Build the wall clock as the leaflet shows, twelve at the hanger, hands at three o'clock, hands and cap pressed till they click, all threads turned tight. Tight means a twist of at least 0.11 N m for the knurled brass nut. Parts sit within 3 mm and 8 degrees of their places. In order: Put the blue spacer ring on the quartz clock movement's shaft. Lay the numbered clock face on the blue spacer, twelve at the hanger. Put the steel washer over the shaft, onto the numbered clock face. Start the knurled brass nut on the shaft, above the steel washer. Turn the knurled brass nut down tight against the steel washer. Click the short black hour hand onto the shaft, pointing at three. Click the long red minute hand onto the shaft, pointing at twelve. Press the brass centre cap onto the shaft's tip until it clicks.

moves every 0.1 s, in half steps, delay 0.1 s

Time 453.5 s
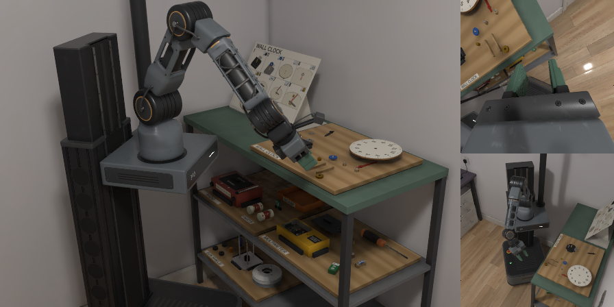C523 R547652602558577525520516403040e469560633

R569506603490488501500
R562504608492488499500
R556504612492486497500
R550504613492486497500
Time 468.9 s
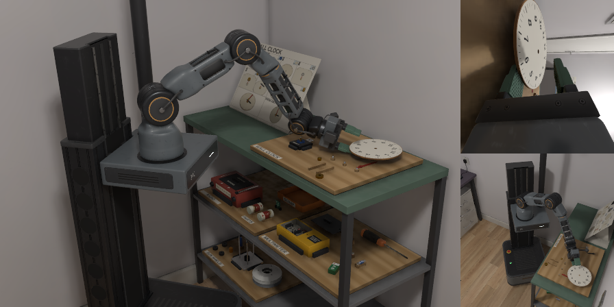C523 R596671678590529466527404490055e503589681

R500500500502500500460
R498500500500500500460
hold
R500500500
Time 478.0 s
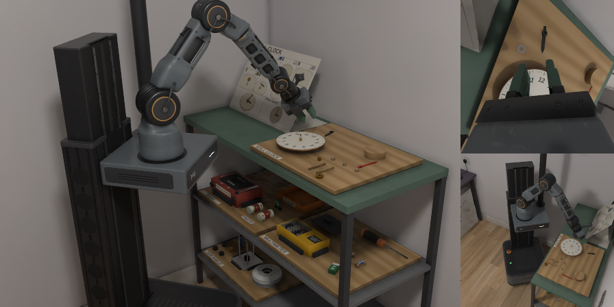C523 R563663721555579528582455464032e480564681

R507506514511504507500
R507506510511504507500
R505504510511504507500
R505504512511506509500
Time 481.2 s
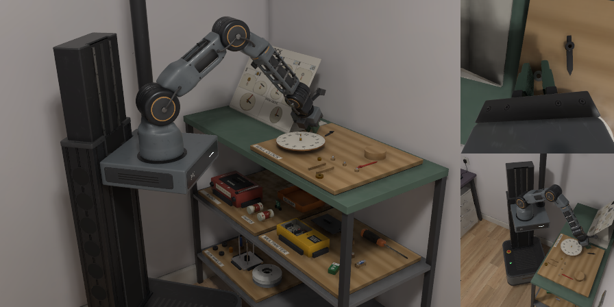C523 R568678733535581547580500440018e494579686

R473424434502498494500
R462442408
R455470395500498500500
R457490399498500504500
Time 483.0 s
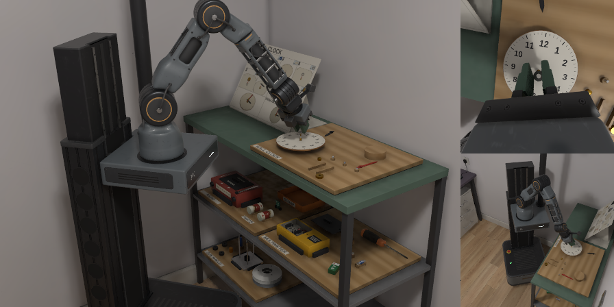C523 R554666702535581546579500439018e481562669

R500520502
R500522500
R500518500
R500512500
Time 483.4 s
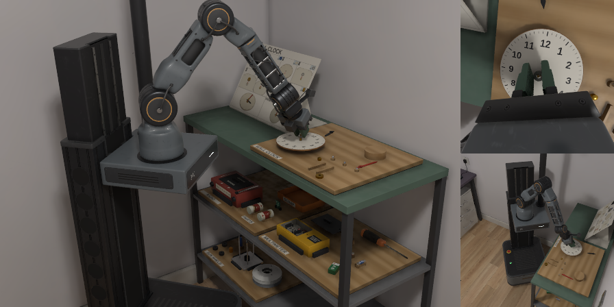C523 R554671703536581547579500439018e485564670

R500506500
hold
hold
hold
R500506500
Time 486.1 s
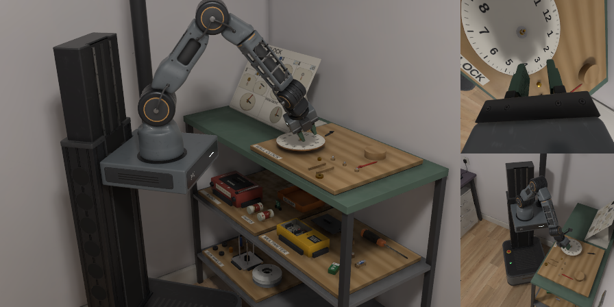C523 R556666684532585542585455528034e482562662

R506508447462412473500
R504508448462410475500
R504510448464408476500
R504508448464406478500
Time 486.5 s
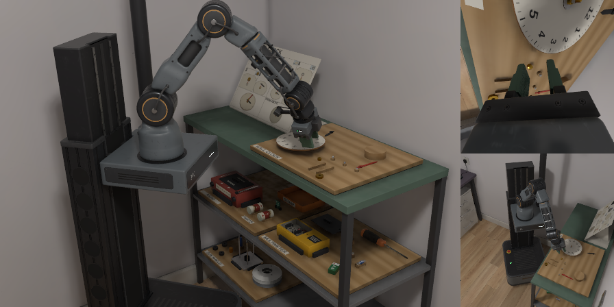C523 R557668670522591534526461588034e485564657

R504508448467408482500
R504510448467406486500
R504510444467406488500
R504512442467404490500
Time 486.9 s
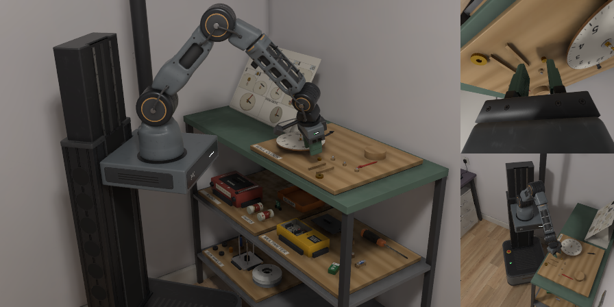C523 R558669660515596525465482592034e487566655

R506514437470406494500
R506516435472410500500
R506520439476422504500
R504524446480436505500
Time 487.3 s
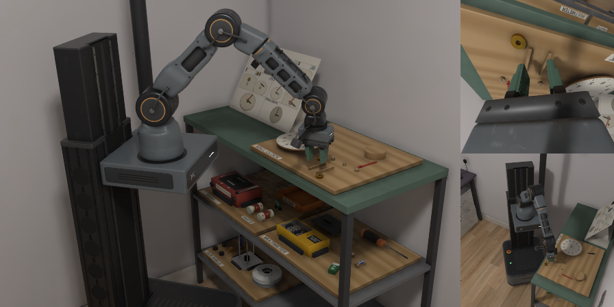C523 R558672646506599510412501547034e491569652

R503526462486454505500
R501522480492474505500
R499514490496488502500
hold
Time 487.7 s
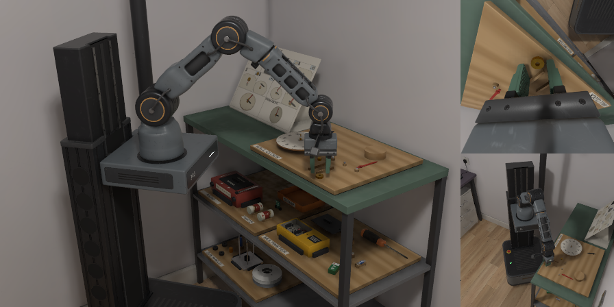C523 R559678637500600501401500512034e495574650

R500500500
hold
hold
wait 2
R498516500
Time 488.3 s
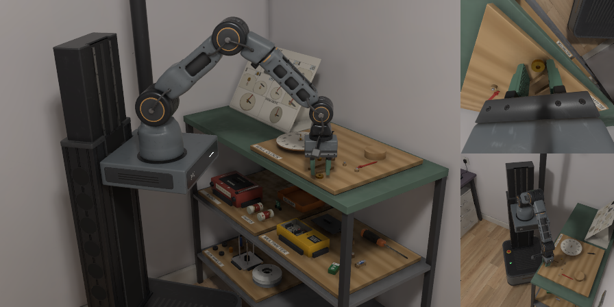C523 R559678637500600500401500511034e495574650

R498530500500498500466
R498522500
R500506500
hold
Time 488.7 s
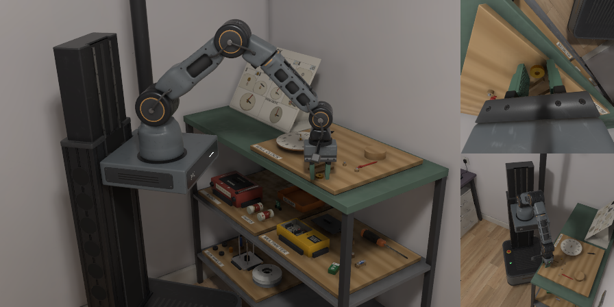C523 R559682637500600500400500510033e497576650

hold
hold
hold
hold
R502482500
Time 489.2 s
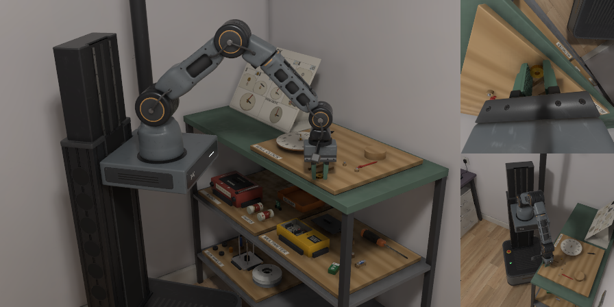C523 R559682637500600500400500510022e497576650

R500460504500498498500
R499436518498482494500
R497428536497462492500
R493440569498438496500
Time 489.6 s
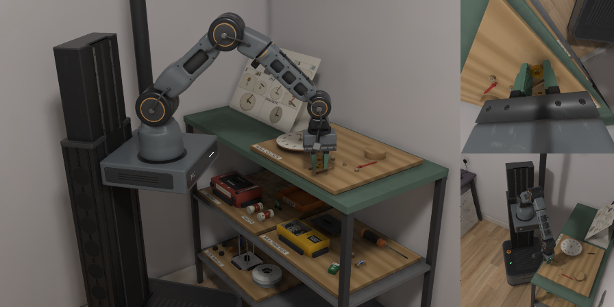C523 R559672640503600499400503500022e493571651

R491460597498418500500
R490478611498406502500
R488492609498404504500
R487498607498404504500
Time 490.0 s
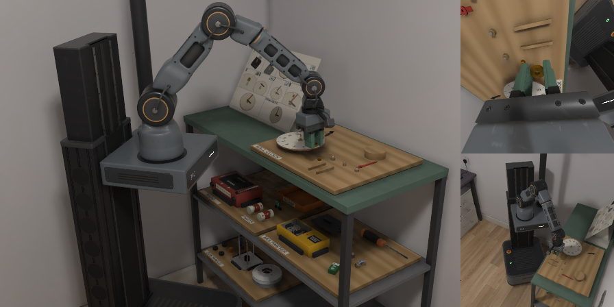C523 R557664661503600500420503441022e487565660

R488500609498404504500
R488502609498408504500
R487504607500414502500
R488506593500430500500
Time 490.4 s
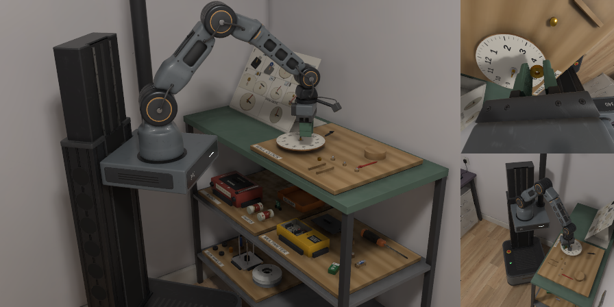C523 R554664685501600499478499402022e486566670

R491508577500448500500
R494512553500470502500
R496514530502488502500
R499510512502496500500
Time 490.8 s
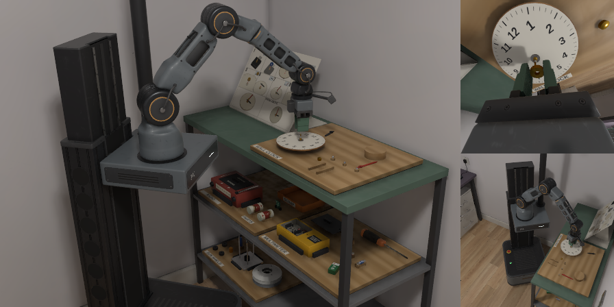C523 R553666700500600499512499401022e487568678

R500502504
hold
hold
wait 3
R498506496
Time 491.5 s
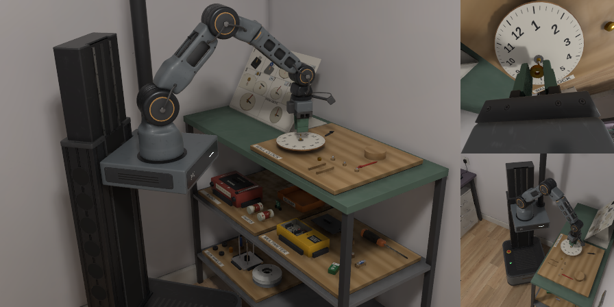C523 R553667701500600500513500401022e487568678

R497512492
R498518494
R500518498
R500518500
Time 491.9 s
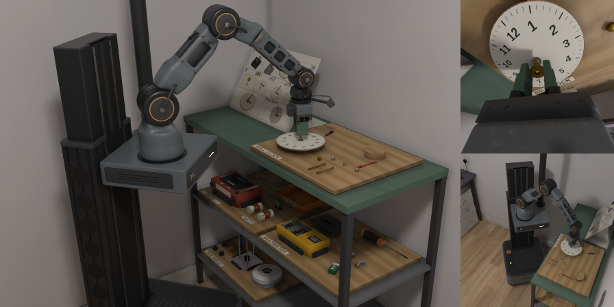C523 R552670700500600500513500401022e488569678

R500518500
R500518500
R500516500
hold
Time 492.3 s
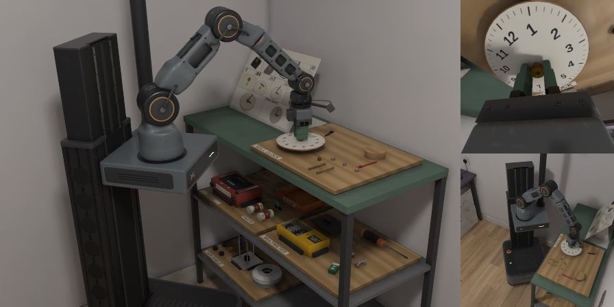C523 R552674700500600500513500401023e490571679

hold
R500502500
R500498500
hold
hold
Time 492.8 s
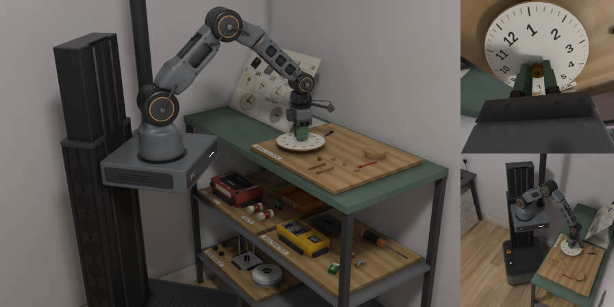C523 R552674700500600500513500401022e490571679

R500504500
R500508500
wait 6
R500506500
R500504498
R498504498
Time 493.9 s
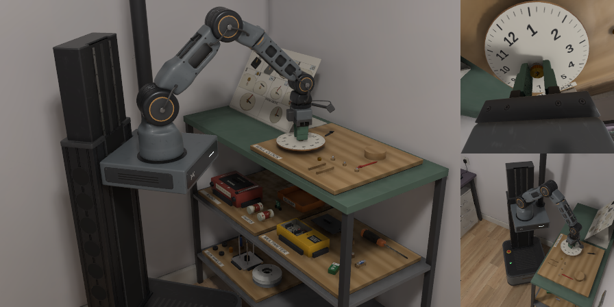C523 R552674700500600500513500401022e490571679

hold
R496506500
hold
R498504502
hold
R500506502
R502506502
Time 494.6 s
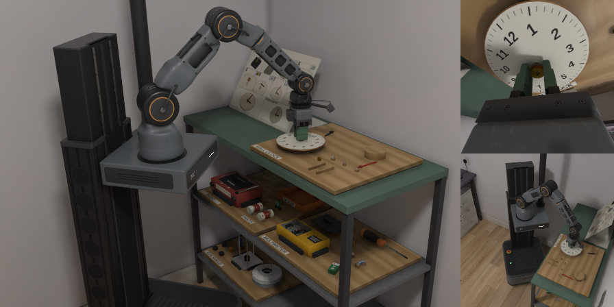C523 R552674700501600500513500401022e490571679

R504506502
R504504500
R500500498
R496500498
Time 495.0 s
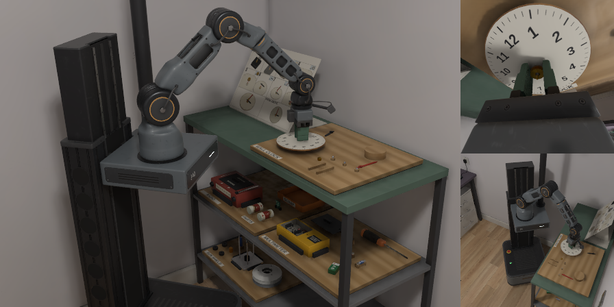C523 R553675700500600500513500401022e490572679

R498504498
hold
R498506500
R500506500
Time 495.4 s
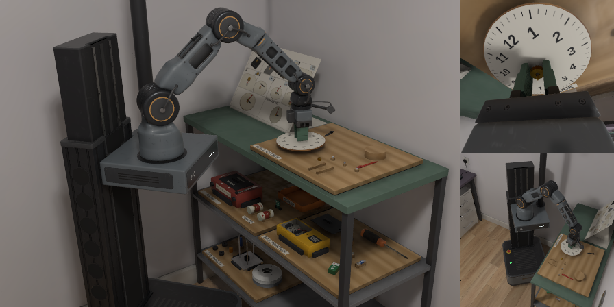C523 R553675700501600500513500401022e490572679

R500508500
hold
R498506498500500500500
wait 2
R498504498498500500500
R500500500500500500500
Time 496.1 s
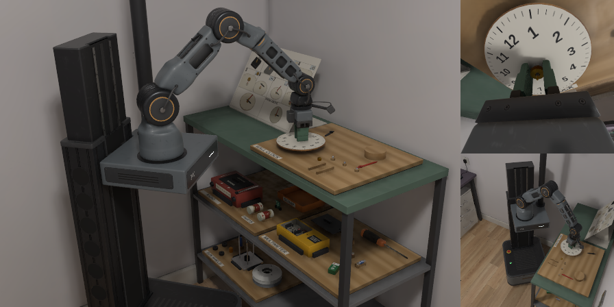C523 R553675700501600500513500401022e491572679

hold
hold
hold
hold
R500500500500550500500
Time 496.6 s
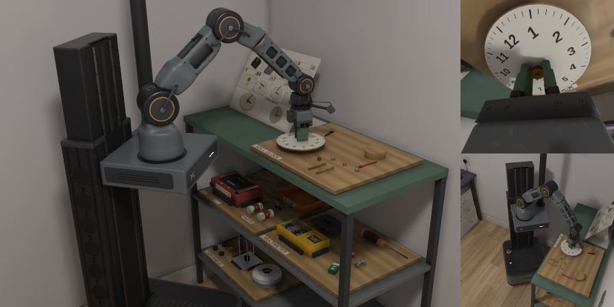C523 R553675700501600500513500401022e491572679

R500500500502600500500
R500500500502614500500
R500500500502618500500
R500500500502618500500
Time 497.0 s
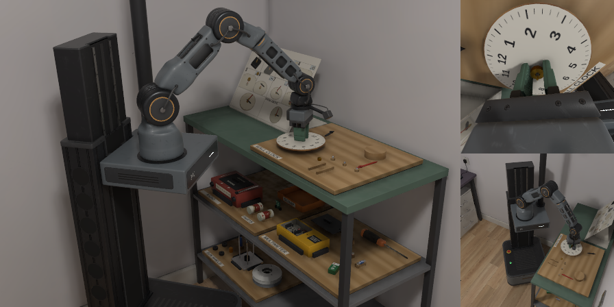C523 R553675700501600500446500416022e491572679

R500500500502618500500
R502500502502618500500
R502500502502616500500
R502500502502618498500
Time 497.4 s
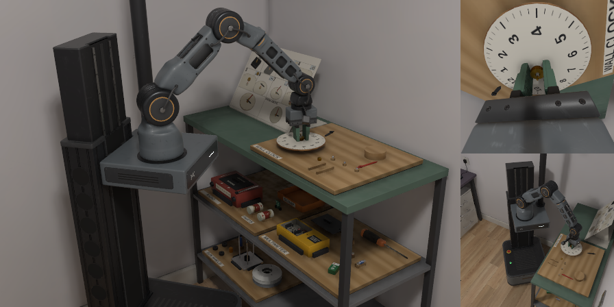C523 R553675700500600499401500489022e491572679

R502500502502614498500
R504500502502586498500
R504500502502554498500
R504500502502542498500
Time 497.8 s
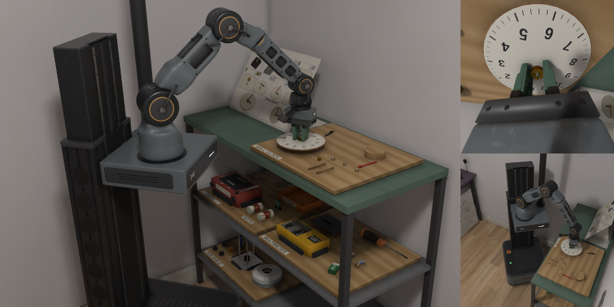C523 R552675700500600500418500558022e490572679

R504500502502540498500
R504500502502538498500
R506500502500538500500
R506500502500538500500
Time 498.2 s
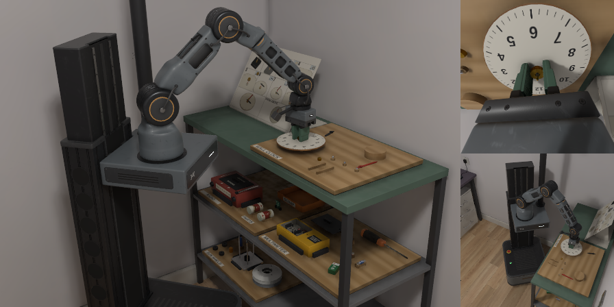C523 R552675700500600500439500580022e490572679

R506500500502538498500
R506500500502538498500
R506500502502540498500
R504500502500540498500
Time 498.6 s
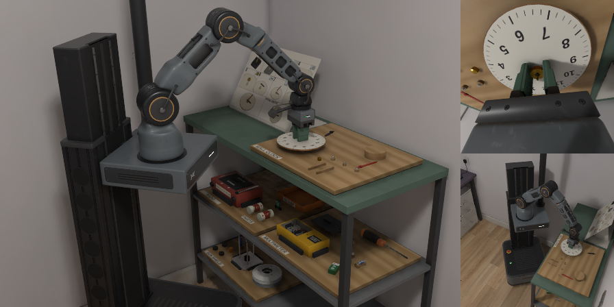C523 R552675700500600500465500594022e491572679

R504500502500544498500
R506500500502570498500
R506500500502600498500
R506500500502614498500
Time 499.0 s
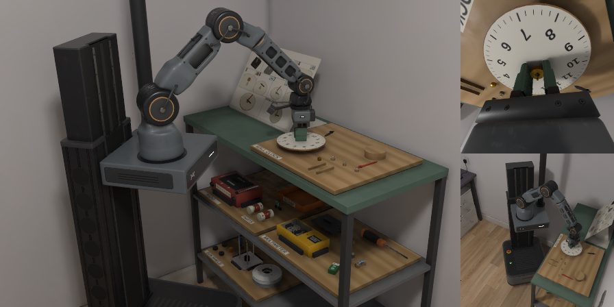C523 R552675700500600500511500599022e490572679

R506500500502618498500
R506500500502618498500
R504500498502618498500
R504500498502618498500
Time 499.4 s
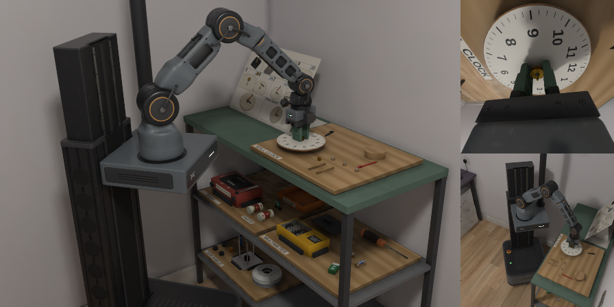C523 R552675700500600500585500553022e491572680

R504500498502618498510
R504500498500618500500
R504500498500602500500
R502500496500518498500
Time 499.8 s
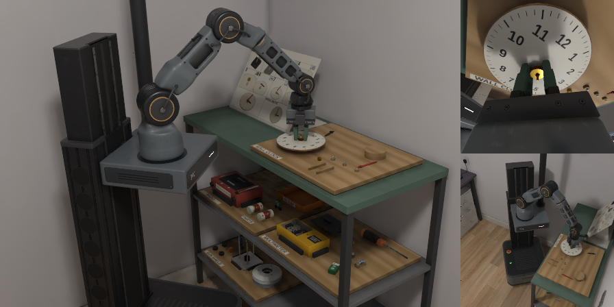C523 R553675700500600500595500469025e491572680

R500500498500430498500
R500500500500390500500
R500500500498382500500
R500500500498382500500
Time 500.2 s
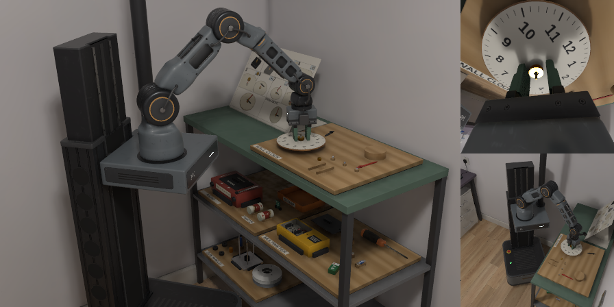C523 R553675700500600500599500517032e491572679

R498500500500382500500
R500500500500382500500
R500500500498380498500
R500500500498382498500
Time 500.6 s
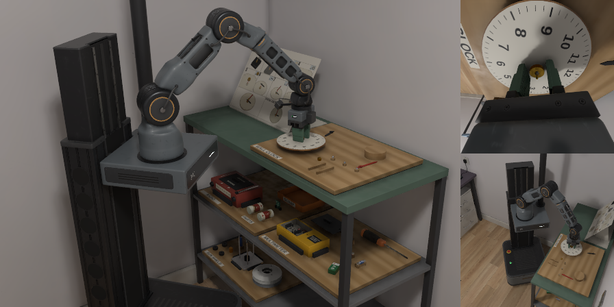C523 R553675700501600500548500588032e491572679

R500498500498384500500
R500498498498382500500
R500500500498382500500
R500500500498382500500
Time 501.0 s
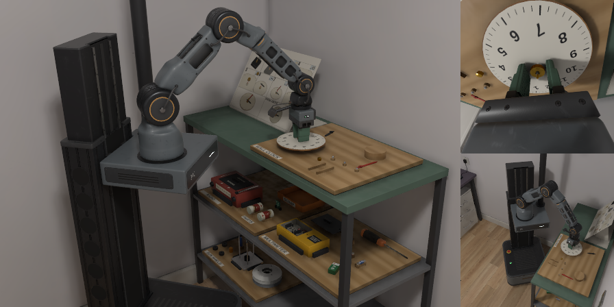C523 R553675700501600500462501592032e490572679

R500500500498382500500
R500500500500382500500
R500500500500382500500
R500500500498384500500
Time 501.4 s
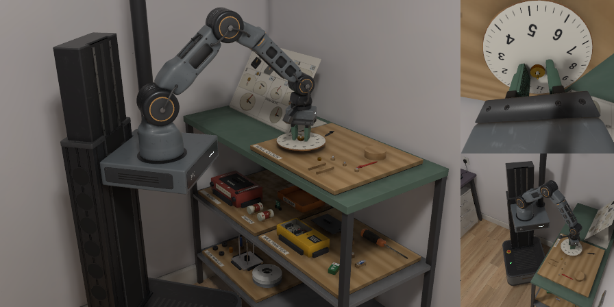C523 R553675700501600500404501528032e490572679

R500500500498384500500
R500500500498382500500
R500500498498382500500
R500500500500382500500
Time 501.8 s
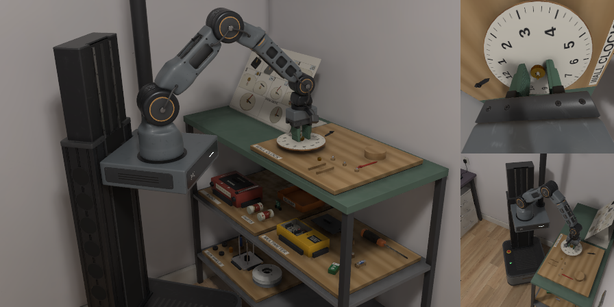C523 R553675700500600500418500443032e491572679

R500500500500382500469
R500500500500382498500
R500500500498390498500
R500500500498432500500
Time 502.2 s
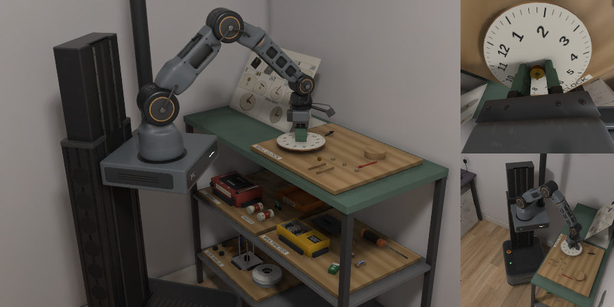C523 R553675700501600500492500400024e491572679

R500500500500476500500
hold
hold
hold
hold
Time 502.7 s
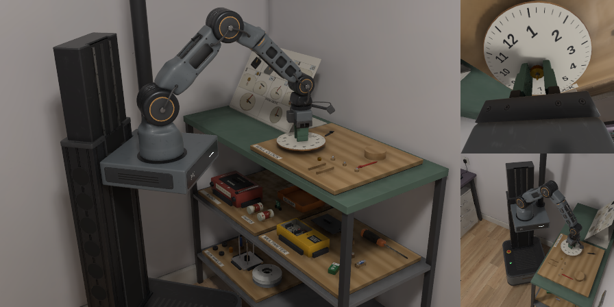C523 R553675700501600500512500401022e490572679

R500500500500550500500
R500500500500600500500
R500500500502616500500
R500500500502616500500
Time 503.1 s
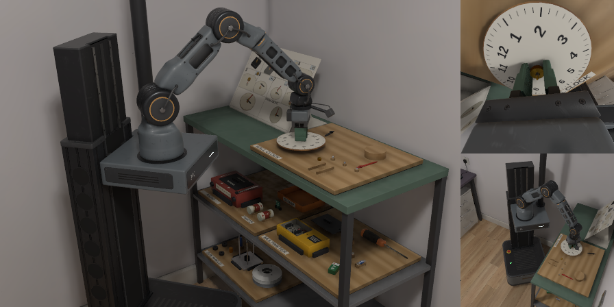C523 R553675700501600500465500406022e490572680

R500500500502618500500
R502500500502618500500
R502500500502616500500
R502500502502614500500
